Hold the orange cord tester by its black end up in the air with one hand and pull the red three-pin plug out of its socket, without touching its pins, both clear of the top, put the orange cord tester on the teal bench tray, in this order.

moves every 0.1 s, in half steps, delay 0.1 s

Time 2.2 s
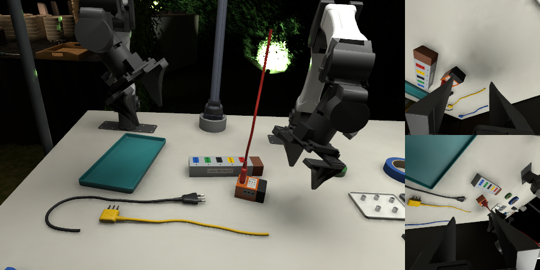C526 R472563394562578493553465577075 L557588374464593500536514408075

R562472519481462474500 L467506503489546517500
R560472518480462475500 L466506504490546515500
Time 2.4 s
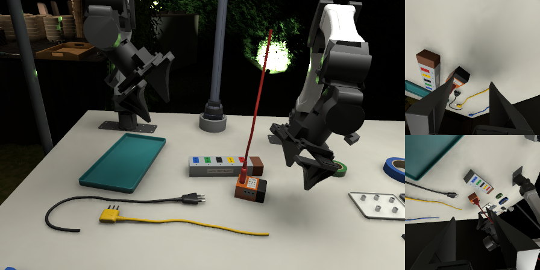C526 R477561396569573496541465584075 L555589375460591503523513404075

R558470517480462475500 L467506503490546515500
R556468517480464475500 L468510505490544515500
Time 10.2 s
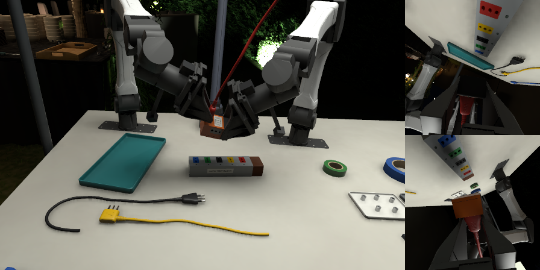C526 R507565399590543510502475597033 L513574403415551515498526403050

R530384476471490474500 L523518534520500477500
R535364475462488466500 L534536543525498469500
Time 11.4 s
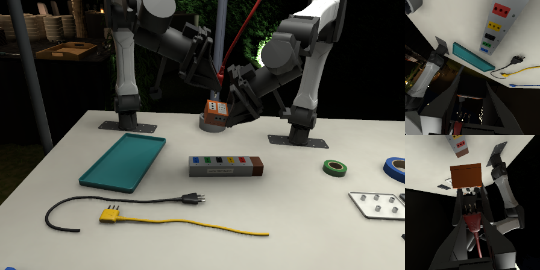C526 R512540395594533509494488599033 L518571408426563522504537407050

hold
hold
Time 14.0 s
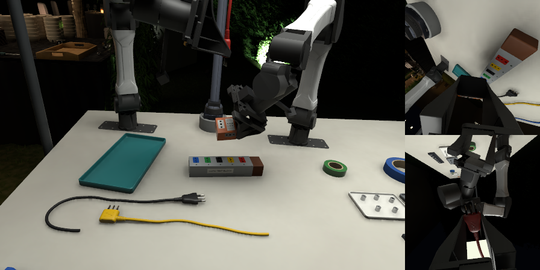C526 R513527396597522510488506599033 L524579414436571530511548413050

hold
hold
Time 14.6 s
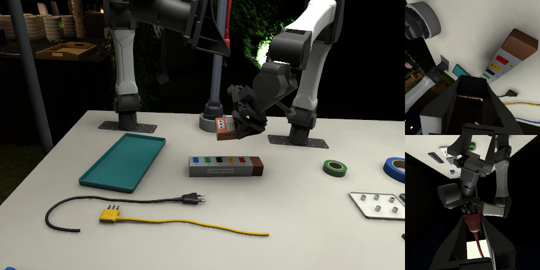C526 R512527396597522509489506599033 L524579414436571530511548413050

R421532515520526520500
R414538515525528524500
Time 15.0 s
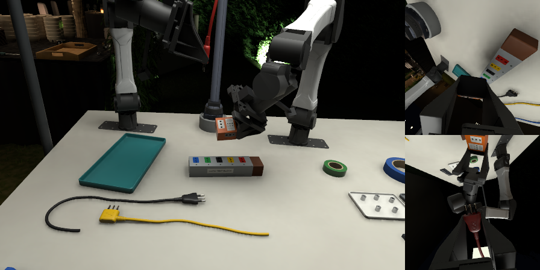C526 R500532398594533499503494600033 L524579414436571530511548413050

R409540515526530526500
R408538514526530526500
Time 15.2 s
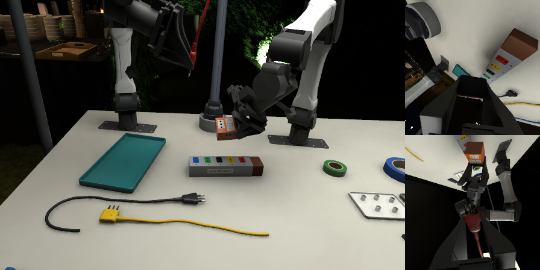C526 R493536399591540494512487598033 L524579414436571530511548413050

R406540516524530525500
R405540517524530525500
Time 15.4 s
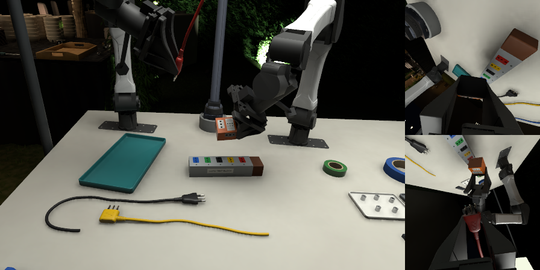C526 R485539400587548489522481596033 L524579414436571530511548413050

R408540517524530525500
R410542513526530526500
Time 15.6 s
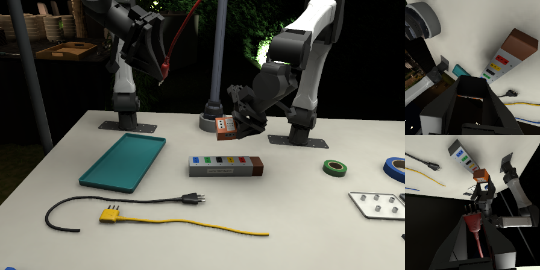C526 R477543402582556485533476591033 L524579414436571530511548413050

R415544514526530526500
R421546515526530526500
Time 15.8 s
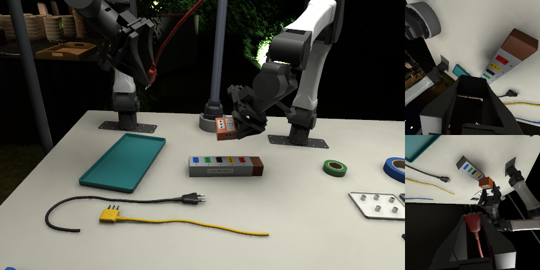C526 R469547403576563483543472586033 L524579414436571530511548413050

R427550512527530525500
R430552512527530525500 L498502503
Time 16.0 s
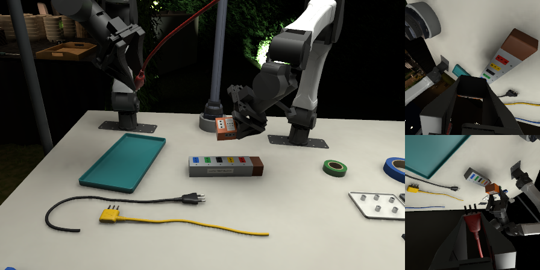C526 R462551404569570481553469579033 L524579414436571530511548413050

R432554513525532524500 L486504503498500499500
R433556516526532526500 L467506503494498501500
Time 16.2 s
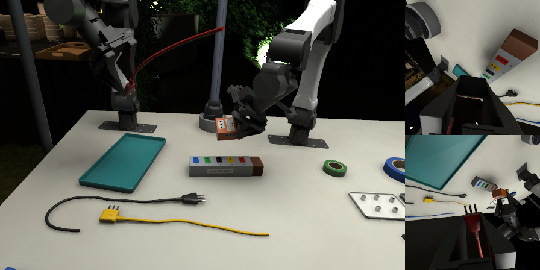C526 R456555405561577482562467571033 L524579414437571530511547413050

R435558515526530526500 L435508505487496501500
R434556514526530526500 L405510507482494502500
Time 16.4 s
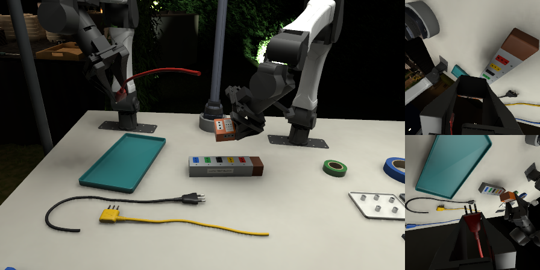C526 R450560407554582482571467562033 L523580415437572529512546412050

R433554511526530526500 L383510507478492505500
R433554511526532526500 L371508507475492505500
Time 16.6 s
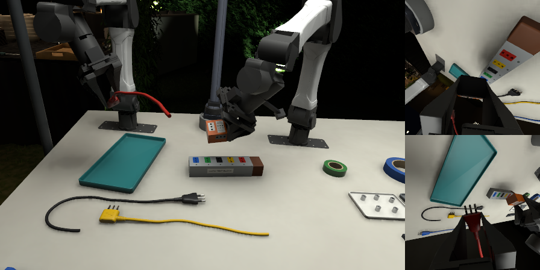C526 R444565408545588485579469553033 L516581415437574524514542410050

R435554512526532526500 L364508507473492504500
R435556515524532525500 L360504507473492504500
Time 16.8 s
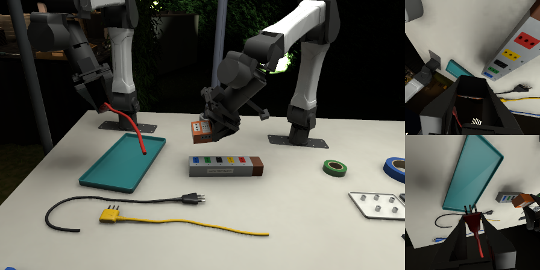C526 R439569409537592488585471543033 L505583416436575517516535408050

R435556515526530526500 L357498503472492506500
R435556512526530526500 L359496501471492508500
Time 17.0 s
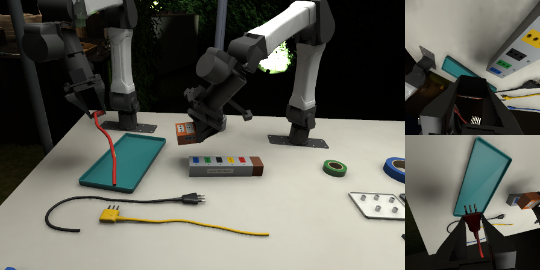C526 R433574410529595492591475533033 L495584417436577510519528406050

R436558511526530526500 L360500502471492508500
R439562510526532526500 L365508503474492507500
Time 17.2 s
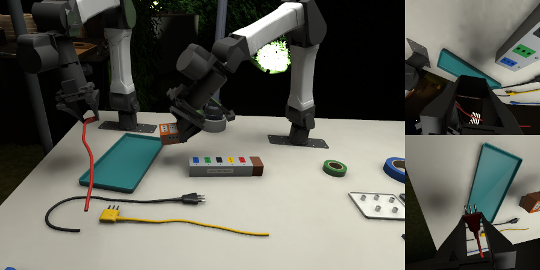C526 R428579412520598498595481523033 L483585417436577502522520405050

R442574512526532526500 L378524504476492508500
R447584511524532525500 L394540502478494507500
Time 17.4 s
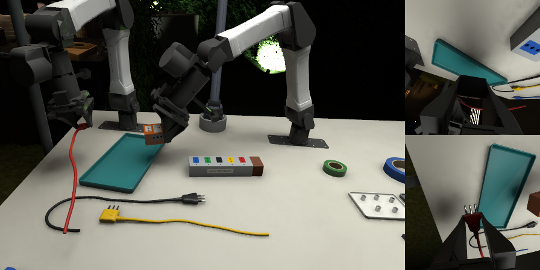C526 R422584413513599504598487513033 L473587417436576494524513404050

R455592511524528522500 L420554503481494507500
R465592510520524520500 L440560501487496506500
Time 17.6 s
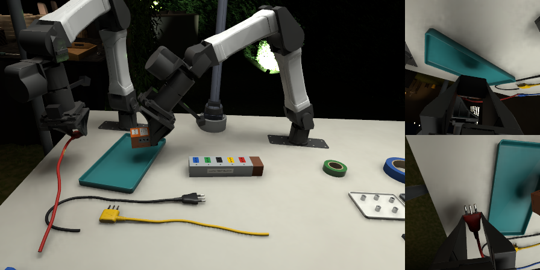C526 R417591414506599510600494503033 L464591418436576488526507404050

R477584506515516514500 L458552499
R485568505509510508500 L469542496495500508500
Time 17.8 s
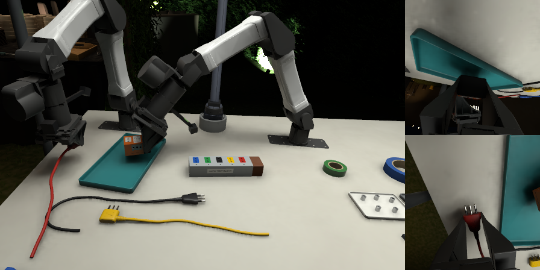C526 R414599414501599517600500495033 L460598418436576484527503404050

R493550503 L479528496
R496534502 L485518497
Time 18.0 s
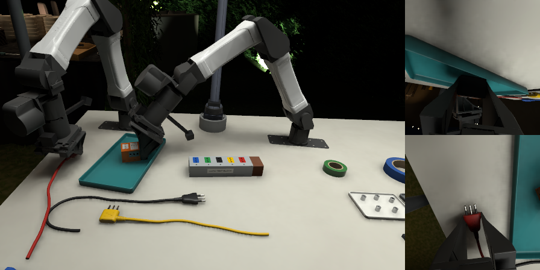C526 R413605415498598520600503492033 L458603418436575483527502404050

R498522503 L494518501
hold
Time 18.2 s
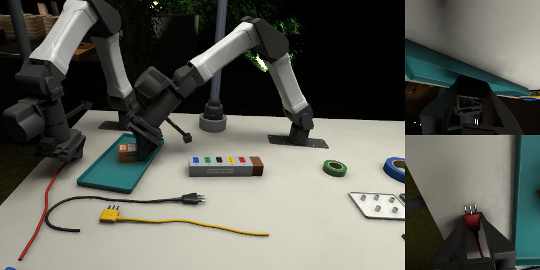C526 R412607414498598519600504491033 L456603418433573483527502404050

hold
L503520502
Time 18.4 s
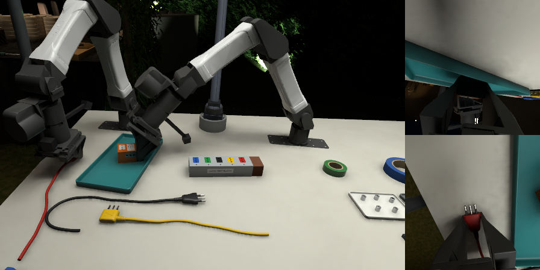C526 R413607414498598519600504491033 L455603418433572482527502404050

R498520506502502501524 L503518502499498497518
R498518506 L503512502
R501518506 L505508503
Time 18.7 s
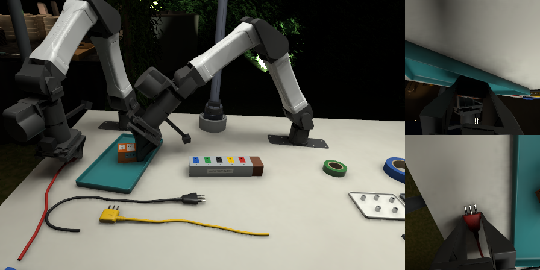C526 R412607414497598519600505492040 L455603418432572482528502404056

R516516505 L506506506
R517512504 L506502506
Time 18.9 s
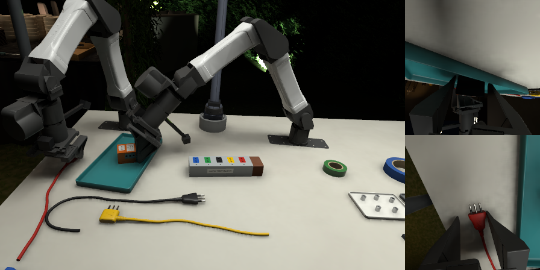C526 R410606415494598520599508492057 L455602417432571481528501404068

R514498504 L507492507
R515482503 L511478509
R516452498 L514450511
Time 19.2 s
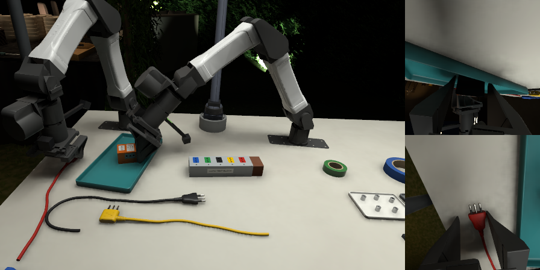C526 R410606415494598520599508491057 L455602417433572481528501404068

R508422491 L517422511
R503402485 L523396508
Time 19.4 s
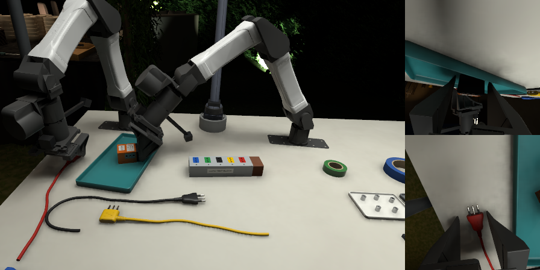C526 R412604416497597522599505491057 L457601418434573482528501404068

R502400487 L531388508
R504416491 L531398511
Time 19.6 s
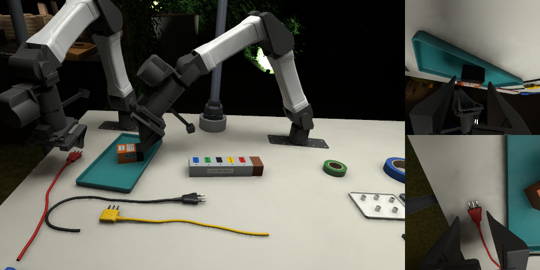C526 R412596414497598521599505491057 L459593419434573482528502404068

R506438494 L527420510
R505462496 L517452506500500500500
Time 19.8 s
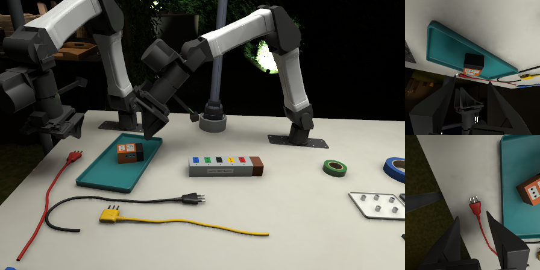C526 R412588413497598520599505491057 L462583419434573482528502404068

L509476504
hold
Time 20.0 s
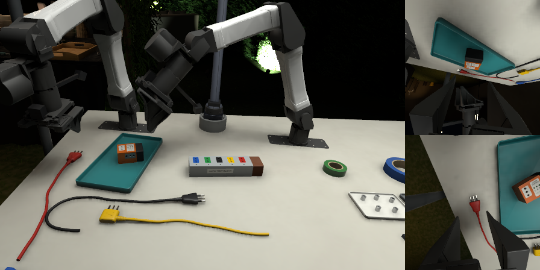C526 R412584413497598521599505491057 L464579420434573482528502404068

hold
L500488500
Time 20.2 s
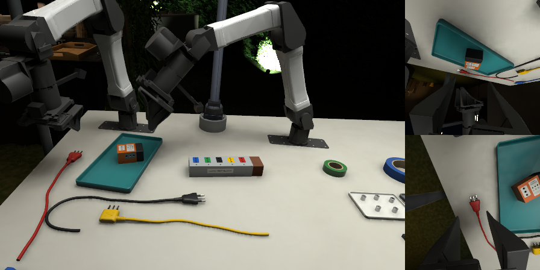C526 R412584413497598521599505491057 L464579420434573482528502404068

hold
hold
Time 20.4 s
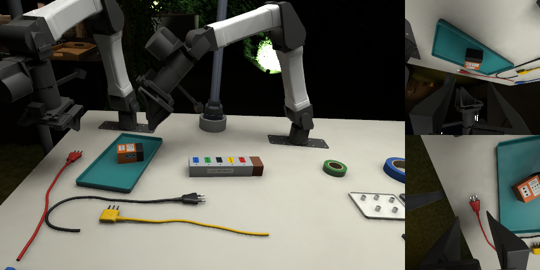C526 R412584413497598521599505491057 L464579420434573482528502404068

hold
hold
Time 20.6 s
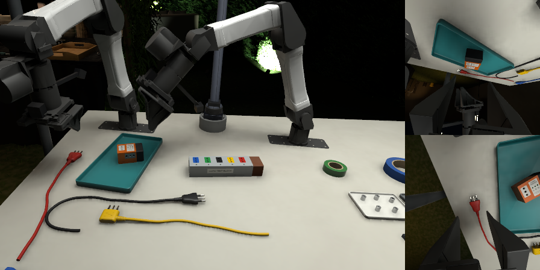C526 R412584413497598521599505491057 L464579420434573482528502404068

hold
hold
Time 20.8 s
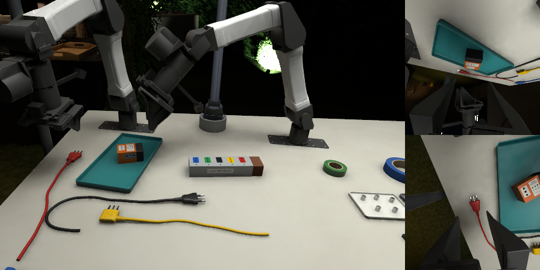C526 R412584413497598521599505491057 L464579420434573482528502404068

hold
hold
hold
hold
hold
hold
R504496498
done
